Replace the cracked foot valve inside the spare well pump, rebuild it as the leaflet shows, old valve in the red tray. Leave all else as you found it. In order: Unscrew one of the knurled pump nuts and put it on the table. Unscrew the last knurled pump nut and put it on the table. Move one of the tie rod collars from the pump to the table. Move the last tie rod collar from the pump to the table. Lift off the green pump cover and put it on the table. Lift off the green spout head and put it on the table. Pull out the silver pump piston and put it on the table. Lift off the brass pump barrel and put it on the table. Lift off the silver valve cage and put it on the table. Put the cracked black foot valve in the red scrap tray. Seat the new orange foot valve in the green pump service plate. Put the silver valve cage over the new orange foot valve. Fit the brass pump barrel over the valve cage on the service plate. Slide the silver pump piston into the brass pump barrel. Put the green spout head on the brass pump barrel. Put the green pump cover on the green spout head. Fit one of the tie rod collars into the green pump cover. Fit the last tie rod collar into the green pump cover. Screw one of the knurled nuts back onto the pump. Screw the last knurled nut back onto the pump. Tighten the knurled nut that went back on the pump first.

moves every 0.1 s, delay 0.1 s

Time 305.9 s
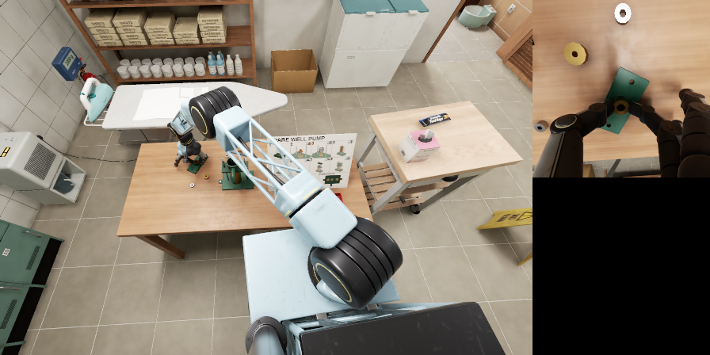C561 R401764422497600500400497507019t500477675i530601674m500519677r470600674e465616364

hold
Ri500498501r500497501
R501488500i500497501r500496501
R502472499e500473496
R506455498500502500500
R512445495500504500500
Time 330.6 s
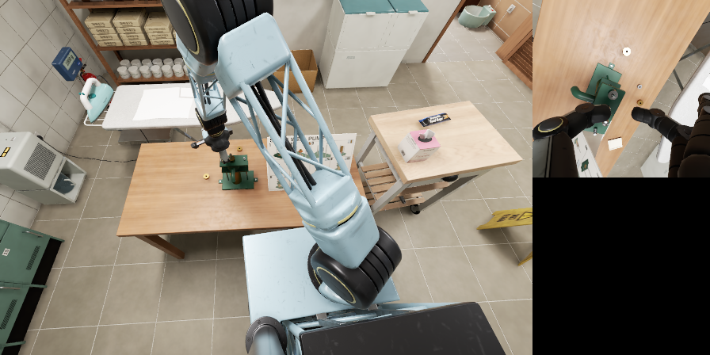C561 R448703400491598518454480586031t500472658i530624657m500526660r470624657e485537335

R497506544498485498500
R495523543498483498500
R495538537498484498500
R495546529498485498500
R494550524498485499500
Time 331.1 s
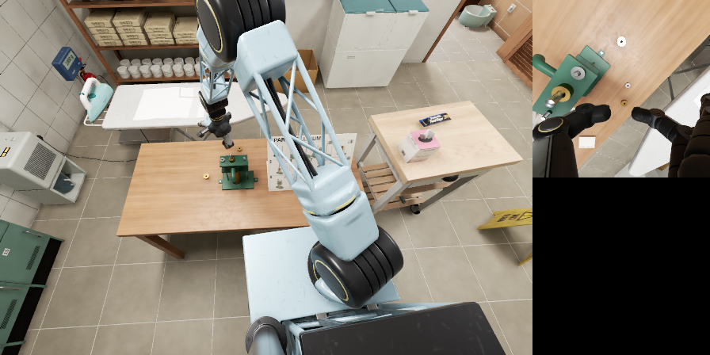C561 R446716419492599511431486571030t500472658i530625657m500526660r470625657e488553354

R494551523498485499500
R495551523498485499500
R494551523499485499500
R494551521499485499500
R495552518499486499500
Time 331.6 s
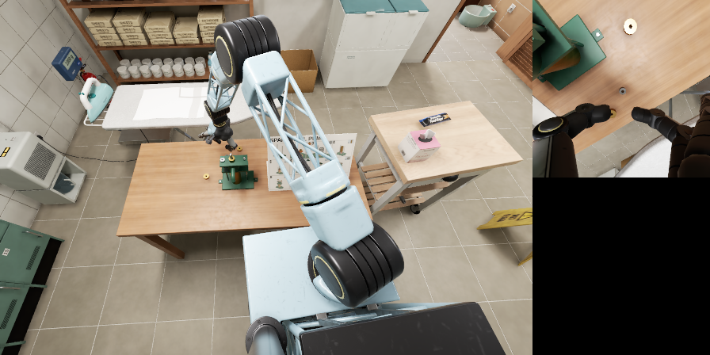C561 R443742431493600505414491550030t500472658i530625657m500526660r470625657e489580371

R497553514499490499500
R498552510500495500500
R498540505
R499527501
R500513500501500501500
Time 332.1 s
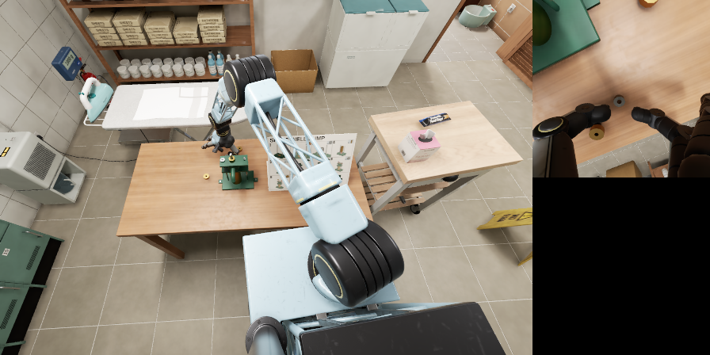C561 R442764436493600503409493542030t500472658i530625657m500526660r470625657e488602377

R500508499
hold
R500501500
hold
hold
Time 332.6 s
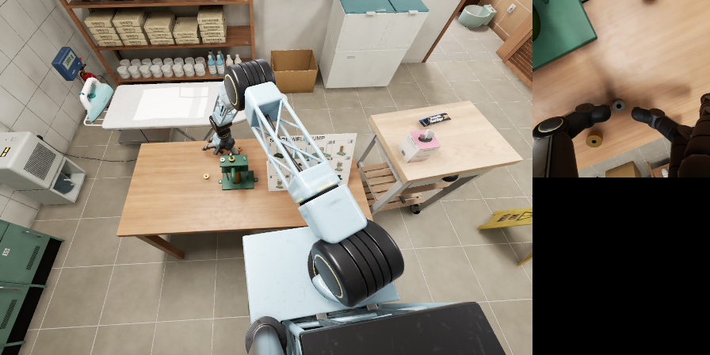C561 R442766436493600503409492542030t500472658i530625657m500526660r470625657e488604378

R500500500
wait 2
R501507500
R501514500t500502500m500498500
R501514499t500505500m500495500
R500507500
